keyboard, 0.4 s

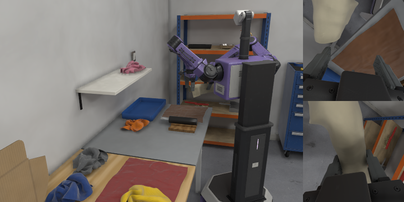R 450 597 2122, -15 86 48, -25 -50 83, 52. L 291 580 2016, 0 100 0, 30 0 -95, 94. Base. Camera 732, -1 32 95, 100 3 0

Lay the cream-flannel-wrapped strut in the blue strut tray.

R> x9 B 0 0 3.1
